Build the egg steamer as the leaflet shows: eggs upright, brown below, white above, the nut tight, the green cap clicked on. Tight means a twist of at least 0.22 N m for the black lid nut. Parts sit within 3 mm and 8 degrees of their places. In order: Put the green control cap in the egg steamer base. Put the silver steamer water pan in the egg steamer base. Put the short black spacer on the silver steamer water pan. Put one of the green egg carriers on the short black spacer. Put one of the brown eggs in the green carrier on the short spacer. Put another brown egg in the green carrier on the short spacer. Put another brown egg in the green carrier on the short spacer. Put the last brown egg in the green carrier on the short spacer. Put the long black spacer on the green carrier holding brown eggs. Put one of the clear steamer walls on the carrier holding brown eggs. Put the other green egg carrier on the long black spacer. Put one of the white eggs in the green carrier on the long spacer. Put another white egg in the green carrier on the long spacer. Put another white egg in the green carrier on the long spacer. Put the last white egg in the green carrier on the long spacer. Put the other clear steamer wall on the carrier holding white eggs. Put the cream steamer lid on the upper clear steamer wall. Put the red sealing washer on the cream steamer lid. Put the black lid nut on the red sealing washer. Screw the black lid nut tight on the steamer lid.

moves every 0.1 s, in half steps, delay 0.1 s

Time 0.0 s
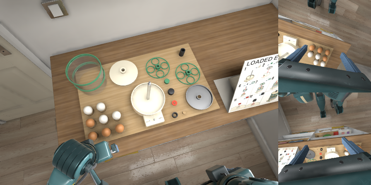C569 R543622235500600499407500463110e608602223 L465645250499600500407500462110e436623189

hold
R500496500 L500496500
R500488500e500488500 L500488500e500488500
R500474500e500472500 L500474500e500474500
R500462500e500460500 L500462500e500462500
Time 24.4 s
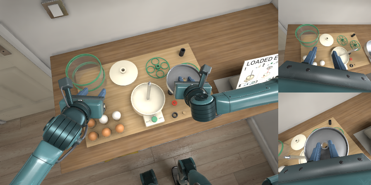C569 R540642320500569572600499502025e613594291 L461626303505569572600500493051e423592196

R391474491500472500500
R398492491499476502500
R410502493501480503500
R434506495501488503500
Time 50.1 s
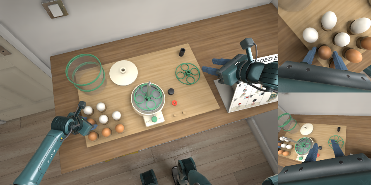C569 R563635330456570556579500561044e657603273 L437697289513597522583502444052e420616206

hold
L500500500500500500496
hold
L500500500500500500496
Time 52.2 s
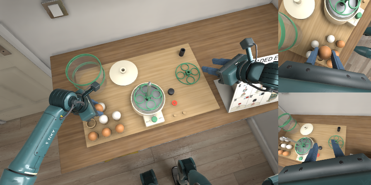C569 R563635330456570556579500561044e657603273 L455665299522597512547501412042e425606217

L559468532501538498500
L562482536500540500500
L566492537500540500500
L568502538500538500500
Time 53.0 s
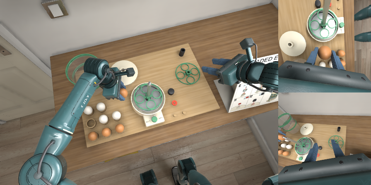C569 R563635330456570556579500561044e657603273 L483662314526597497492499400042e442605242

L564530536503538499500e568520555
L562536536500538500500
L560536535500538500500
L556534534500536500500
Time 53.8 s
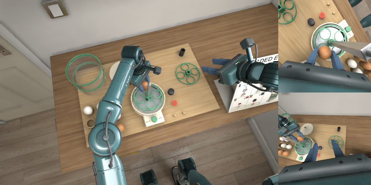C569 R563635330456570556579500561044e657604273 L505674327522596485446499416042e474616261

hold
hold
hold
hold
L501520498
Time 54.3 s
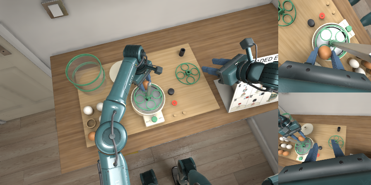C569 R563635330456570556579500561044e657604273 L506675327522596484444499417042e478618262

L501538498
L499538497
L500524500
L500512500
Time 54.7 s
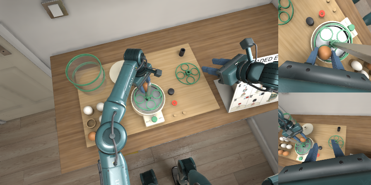C569 R563635330456570556579500561044e657604273 L506680327522596484444499417042e477620262

hold
hold
L500502500500498500514
L500502500500498500513
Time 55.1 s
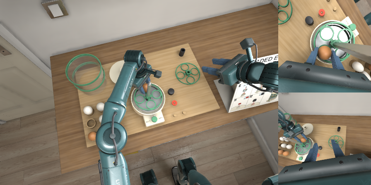C569 R563635330456570556579500561044e657604273 L506682327522596484444499417042e477621262

L500500500
hold
hold
hold
L500476500
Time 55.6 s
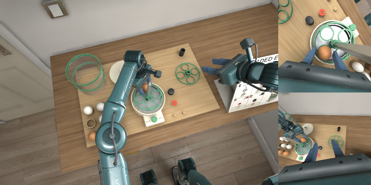C569 R563635330456570556579500561044e657604273 L506682327522596484444499417055e477621262

L499452497
L487444481499492497500
L472454459497482495500
L455482438496474492500
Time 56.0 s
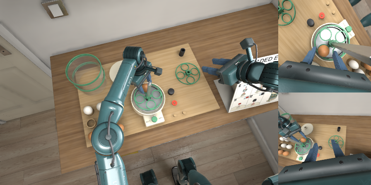C569 R563635330456570556579500561044e657604273 L506674325523596485446499416055e473617261

L451510426495468490500
L448524421494466487500e386496430
L448526421494466487500e397502423
L448526421496466486500e404508415
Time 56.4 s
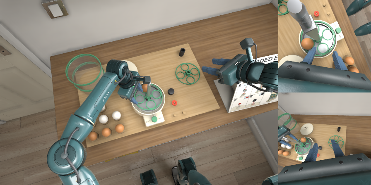C569 R563635330456570556579500561044e657604273 L496674312532594488465500406055e449613248

L448526423498466487500
L446526423498466489500
L447526425498468489500
L453524433498472489500
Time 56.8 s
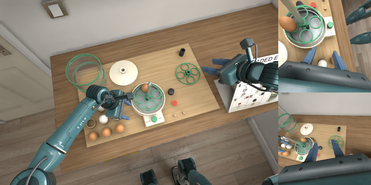C569 R563635330456570556579500561044e657603273 L484679296542591496489501401055e430615229

L460518444499476489500
L471512461500482494500
L481508475499488496500
L492506487499494497500
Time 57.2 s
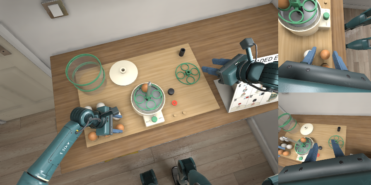C569 R563635330456570556579500561044e657603273 L476683284548587505508501400055e421618212

hold
hold
hold
hold
L500518500
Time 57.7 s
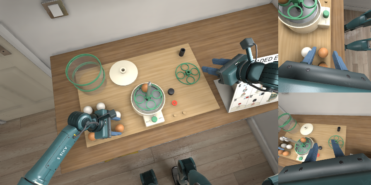C569 R563635330456570556579500561044e657603273 L474684282549587505510500401055e420619210

L500536500
L501548498
L501548498
L501540498
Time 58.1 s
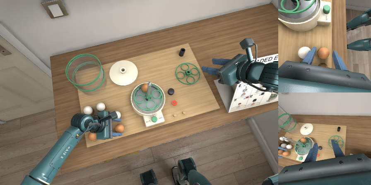C569 R563635330456570556579500561044e657603273 L475691282549587505510500401055e421621211

L500526500
L500514500
hold
hold
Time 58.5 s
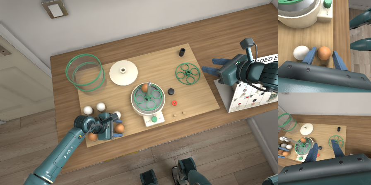C569 R563635330456570556579500561044e657603273 L475697282549587505510500401055e421624212

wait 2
L500498500500500500496
Le501490504
L500500500500500500496
L500500500500500500496
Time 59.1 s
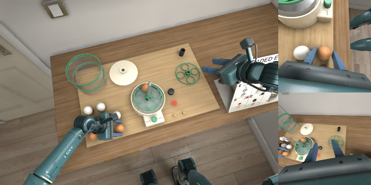C569 R563635330456570556579500561044e657603273 L475696282549587505510500401049e421623212

L500500500500500500496
L500500500500500500496
L500500500500500500496
L500502500500500500496
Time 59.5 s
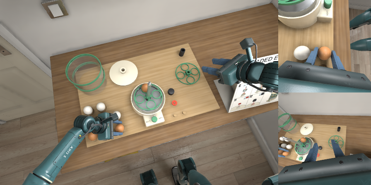C569 R563635330456570556579500561044e657603273 L475696282549587506510501401043e421623212

hold
L500502500500500500496
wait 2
L500474500
L501444503
L513418519500494500500
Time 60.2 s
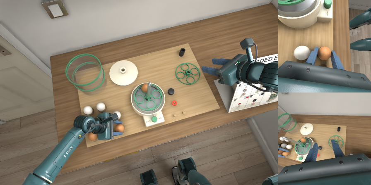C569 R563635330456570556579500561044e657603273 L475695282549587505510500401042e421622212

L528410537498486499500
L545420560497480497500
L555440575497476497500
L562466586497474497500
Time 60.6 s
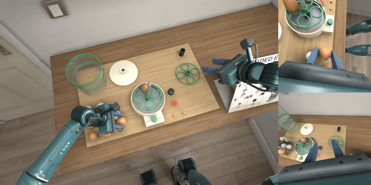C569 R563635330456570556579500561044e657603273 L480677289549587509519499402042e423616215

L565486589499474497500e547482579
L562500584499476496500
L553506575499480497500
L538508555501484498500
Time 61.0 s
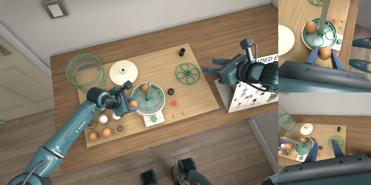C569 R563635330456570556579500561044e657604273 L493673307549586516536497407042e432613231

L526506536501490498500
L511502516
hold
hold
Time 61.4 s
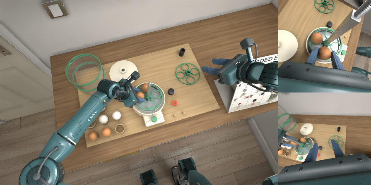C569 R563635330456570556579500561044e657604273 L500674315549585519543495410042e437614238

hold
hold
L500520500
L498538499
L498538499500498500500
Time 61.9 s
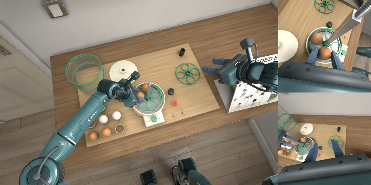C569 R563635330456570556579500561044e657604273 L500675315549585520543496410042e437614238

L500524500
L500512500
hold
hold
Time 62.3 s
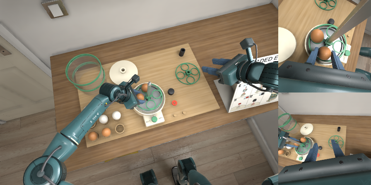C569 R563635330456570556579500561044e657604273 L500681315549585520544496410042e437617239

L500504500500500500514
L500504500500500500513
hold
hold
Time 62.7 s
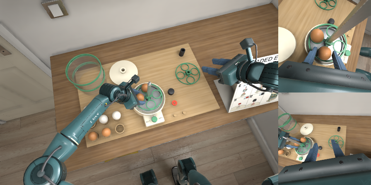C569 R563635330456570556579500561044e657604273 L499681315549585520544496410055e437617239

hold
hold
L489476494
L475454487
L454442474502494501500
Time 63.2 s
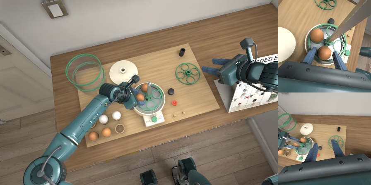C569 R563635330456570556579500561044e657604273 L499680315549585520544496410055e437617238

L440450459503488499500
L431482443503480497500e445484414
L428514433504472495500
L429530430506468496500
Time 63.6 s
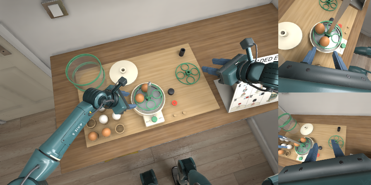C569 R563635330456570556579500561044e657603273 L487671307547584526552498414055e428612225

L429534430505468497500
L429534430505470497500
L429534430505470497500
L435530436507472498500
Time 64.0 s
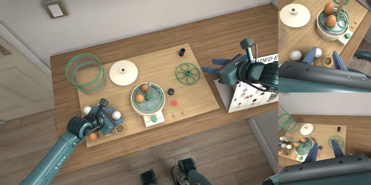C569 R563635330456570556579500561044e657603273 L471677292542581540570500428055e419615202

L445526445505476497500
L458520461503482499500
L473512474502488501500
L487506487
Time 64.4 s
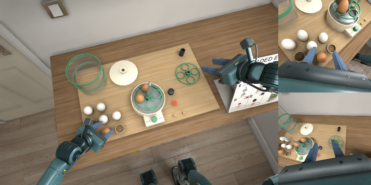C569 R563635330456570556579500561044e657603273 L459683280535579550581501442055e417620183

L495504496500498500500
L500502500
hold
hold
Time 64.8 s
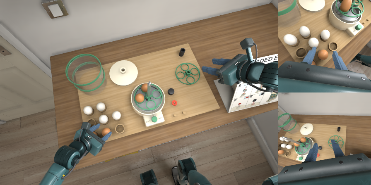C569 R563635330456570556579500561044e657603273 L458684279533579552583501444055e417621180

L500518500
L500536500
L501548498
L501548498
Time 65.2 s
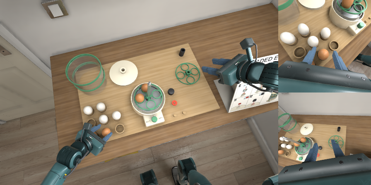C569 R563635330456570556579500561044e657603273 L458689279534579552583501444055e417621181

L501538498
L500526500
L500514500
hold
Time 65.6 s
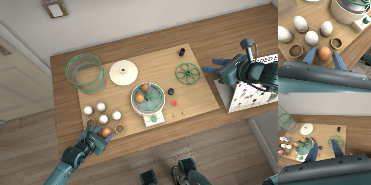C569 R563635330456570556579500561044e657603273 L458696278534579552583501444055e417623184

hold
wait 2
L500498500500500500496
hold
L500500500500500500496
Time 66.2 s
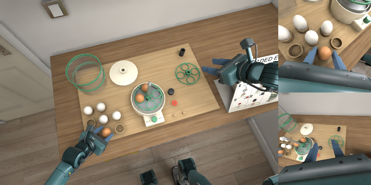C569 R563635330456570556579500561044e657603273 L458696278534579552583501444051e417623184

hold
L500500500500500500496
L500500500
L500500500500500500496
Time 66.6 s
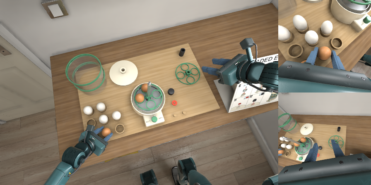C569 R563635330456570556579500561044e657603273 L458696278534579552583501444043e417623184

hold
L500500500500500500496
hold
L500500500500500500496
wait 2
L500476500
L503450503
Re500500500 L519428513500492500500e501482496
L539422522498482499500e499474515
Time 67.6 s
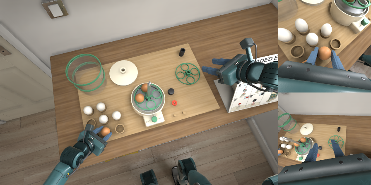C569 R563635330456570556579500561044e657603273 L458691278533579552583501444042e417622182

L556428534498474499500
L567438539499468497500
L574442544501464498500
L574444544501462498500
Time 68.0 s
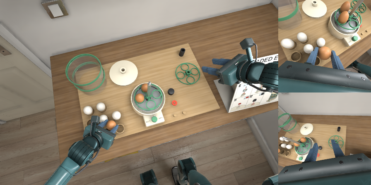C569 R563635330456570556579500561044e657603273 L469676285525579556591501459042e417617190

L574450544501464498500
L574460544501464496500
L576478545501462496500e553466619
L576494545499462497500
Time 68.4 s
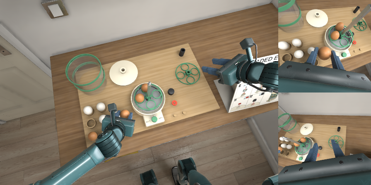C569 R563635330456570556579500561044e657603273 L485665294510578562599499484042e422610212

L576512545501464498500
L574526542501464498500
L568534538501468498500
L559534531501472498500e578516577
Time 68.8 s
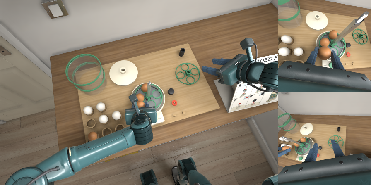C569 R563635330456570556579500561044e657603273 L501667303495578562599497511042e437607237

L541526522501480498500e559514551
L525518513501488498500e537508529
L513508506
hold
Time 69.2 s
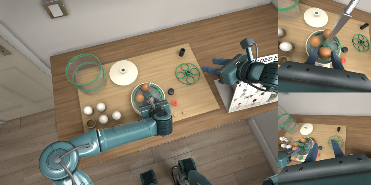C569 R563635330456570556579500561044e657603273 L511673309487578561596496526042e449610249

L500500500500500500500
hold
hold
L500518500
L500536500
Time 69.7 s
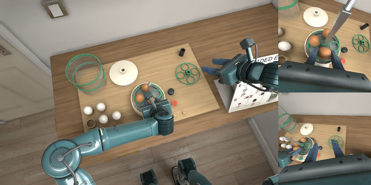C569 R563635330456570556579500561044e657603273 L511673309486578561596496527042e450610249

L500536500
L500524500
hold
L500504500
